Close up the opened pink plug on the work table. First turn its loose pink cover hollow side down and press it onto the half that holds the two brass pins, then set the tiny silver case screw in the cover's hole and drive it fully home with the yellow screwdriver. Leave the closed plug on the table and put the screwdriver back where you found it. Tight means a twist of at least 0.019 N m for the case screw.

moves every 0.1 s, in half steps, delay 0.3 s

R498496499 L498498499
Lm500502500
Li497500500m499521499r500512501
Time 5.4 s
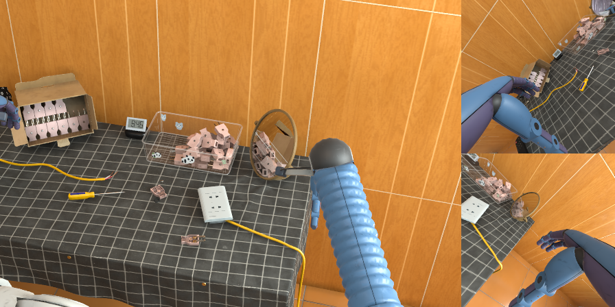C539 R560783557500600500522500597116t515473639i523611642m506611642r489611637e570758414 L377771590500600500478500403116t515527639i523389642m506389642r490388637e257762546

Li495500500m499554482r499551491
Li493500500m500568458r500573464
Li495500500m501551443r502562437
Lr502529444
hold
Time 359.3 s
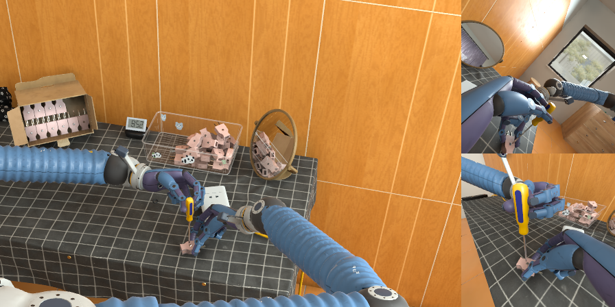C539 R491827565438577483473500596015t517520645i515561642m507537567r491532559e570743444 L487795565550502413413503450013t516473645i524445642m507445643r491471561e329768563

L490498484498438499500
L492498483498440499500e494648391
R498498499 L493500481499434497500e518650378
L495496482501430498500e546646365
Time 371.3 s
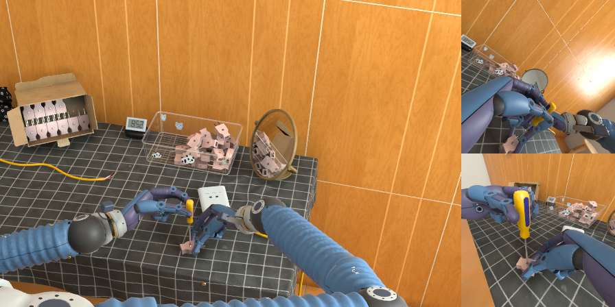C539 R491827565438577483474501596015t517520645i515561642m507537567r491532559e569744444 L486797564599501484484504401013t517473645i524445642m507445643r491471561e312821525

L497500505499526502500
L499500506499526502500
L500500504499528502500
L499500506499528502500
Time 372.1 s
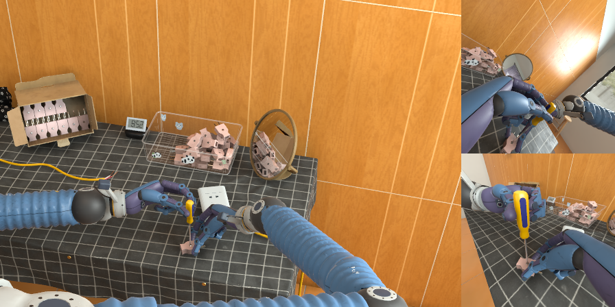C539 R491827565438577483474501596015t517520645i515561642m507537567r491532559e569743444 L486797564586501449449503414013t516473645i524445642m507445643r491471561e309796548

L502500505499528502500e536454528
L503500504499528502500
L504500502502528501500
L503500504502532501500
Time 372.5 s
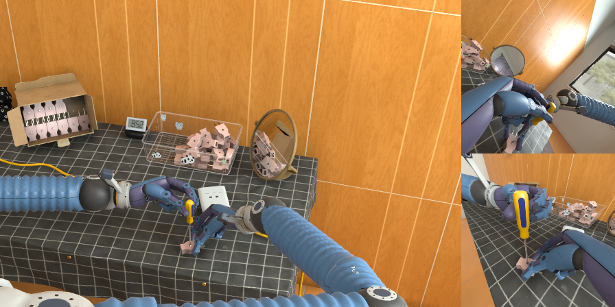C539 R491827565438577483474501596015t517520645i515561642m507537567r491532559e569743444 L486797565575501433433504425013t516473645i524445642m507445643r491471561e313784555

L505500504500534500500
L506500505499536502500
L505500503501536503500
L502500501501524503500
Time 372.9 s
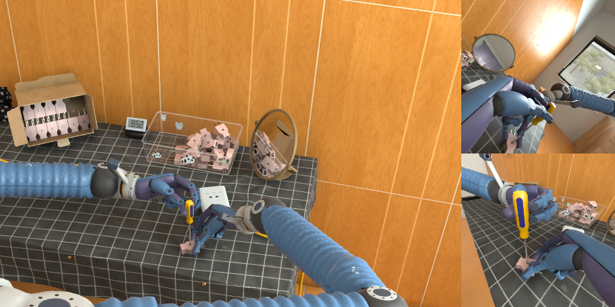C539 R491827565438577483474501596015t517520645i515561642m507537567r491532559e569743444 L486797565559501420420504441013t516473645i524445642m507445643r491471561e321776560

hold
hold
hold
hold
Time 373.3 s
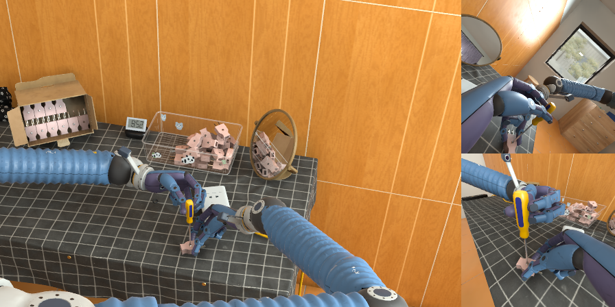C539 R491827565438577483473501596015t517520645i515561642m507537567r491532559e569743444 L487797565540501408408503460013t516473645i524445642m507445643r491471561e333769562

L499494497
L499490497
L498486499
L496486498500496500500
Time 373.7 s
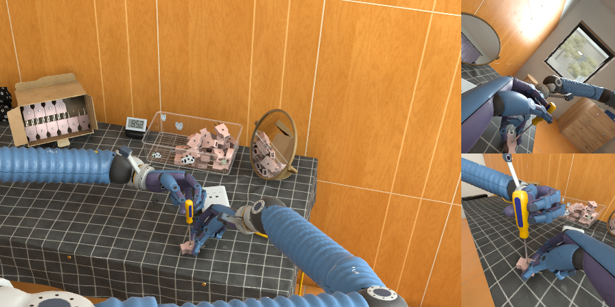C539 R491827565438577483474501596015t517520645i515561642m507537567r491532559e569743444 L487797565539501408408503461013t516473645i524445642m507445643r491471561e333769562

L493488497500476500500
L488494492501454498500
L484498488501436498500
L483498483499426497500
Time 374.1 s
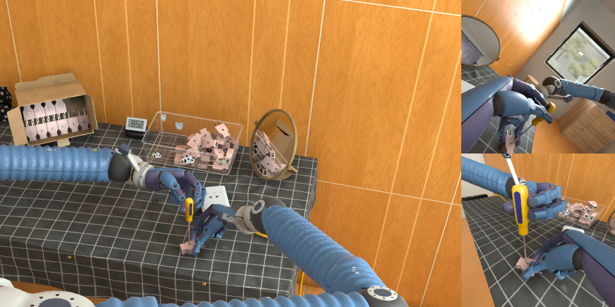C539 R491827565438577483474501596015t517520645i515561642m507537567r491532559e569743444 L487795565542502409409503458013t516473645i524445642m507445643r491471561e332768563

L486498482498428499500
L490500484500436500500
L492498483500438500500e495648392
R499498497 L493500481498430499500e520646381
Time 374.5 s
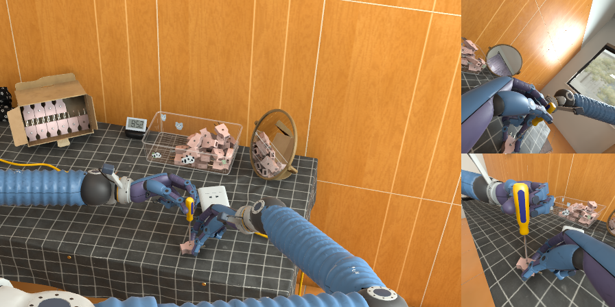C539 R491827565438577483474501596015t517520645i515561642m507537567r491532559e570743444 L486795564578502437437504422013t516473645i524445642m507445643r491471561e313782556

L496496480499424497500e549644368
L499494479500418496500e587644348
R498498499 L501498478500414496500e620634333
L503496479500418496500e630602345
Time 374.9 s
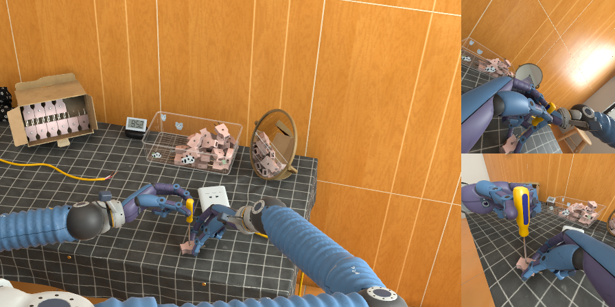C539 R491827565438577483474500596015t517520645i515562642m507537567r491532559e570744444 L486796564598503480480503402013t516473645i524445642m507445643r491471561e309810536

L504496482499430497500e626566373
L503498488499454497500e588534420
L503502495
R496496500 L501500498
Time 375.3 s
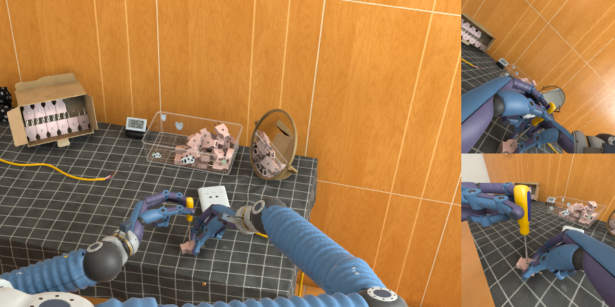C539 R491826565438577483474500596015t517520645i515561642m507537567r491532559e569744444 L486795563593501536535504407013t516473645i524445642m507445643r491471561e328835507

L498500499500498500500
L499498497
L499498497
R498498499
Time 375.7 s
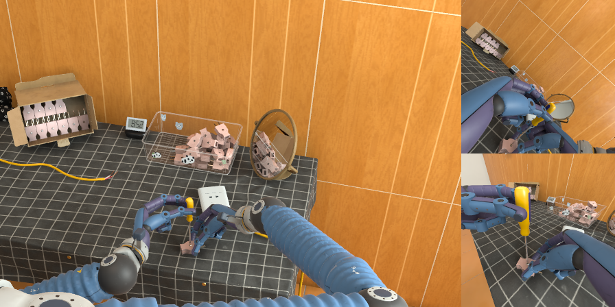C539 R491827565438577483474501596015t517520645i515561642m507537567r491532559e569743444 L486796563588501548548503412013t516473645i524445642m507445643r491471561e339839496

hold
hold
hold
L500498500
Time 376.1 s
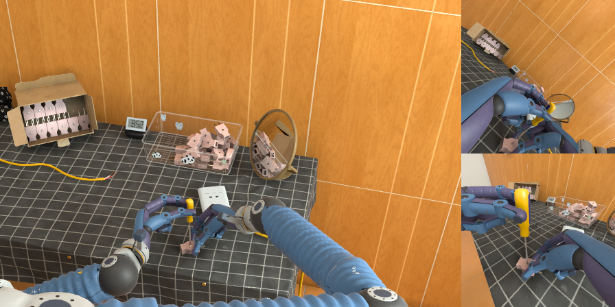C539 R491827565438577483474501596015t517520645i515561642m507537567r491532559e569744444 L486796563587501549549503413013t516473645i524445642m507445643r491471561e339839496

hold
L499500497
hold
L498502499
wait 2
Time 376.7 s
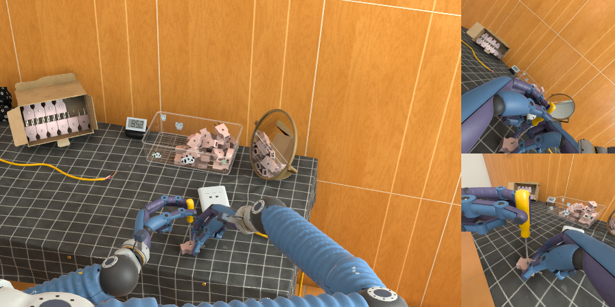C539 R491827565438577483474501596015t517520645i515561642m507537567r491532559e569744444 L486797563587501549549503413013t516473645i524445642m507445643r491471561e339839496

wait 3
L498496499
L498492499
hold
L499492497
hold
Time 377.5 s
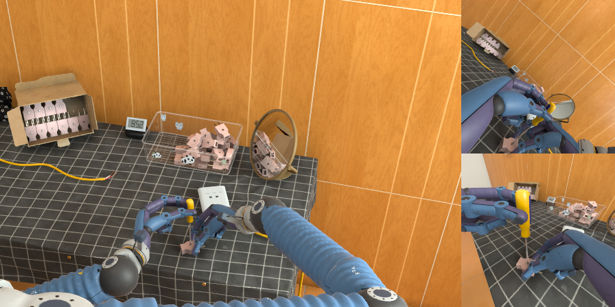C539 R491827565438577483474501596015t517520645i515561642m507537567r491532559e569744444 L486797563587501549549503413013t517473645i524445642m507445643r491471561e339839496

L498496499
hold
hold
hold
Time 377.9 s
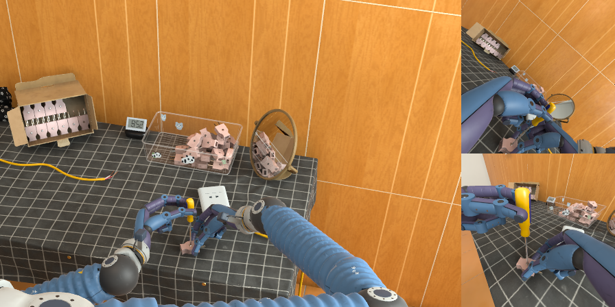C539 R491827565438577483474501596015t517520645i515561642m507537567r491532559e569744444 L486796563587501549549503413013t516473645i524445642m507445642r491471561e339839496

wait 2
L496498498
L496498500
L496498500
L498498499
L498500499
L498502499
hold
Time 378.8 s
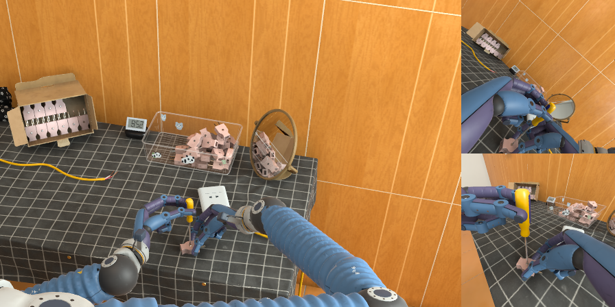C539 R491827565438577483474501596015t517520645i515561642m507537567r491532559e569744444 L486797563587501549549503413013t516473645i524445642m507445642r491471561e339839496

hold
hold
hold
hold
L497500501500516500500e474490527
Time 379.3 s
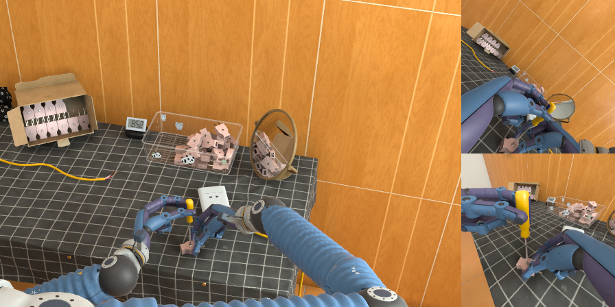C539 R491827565438577483474501596015t517520645i515561642m507537567r491532559e569744444 L486797563587501549549503413013t517473645i524445642m507445642r491471561e339840495

L496500505500530500500
L491502509500536500500
L494500508500538500500e436468565
L494500508500540500500e435458573
L494500508499540502500
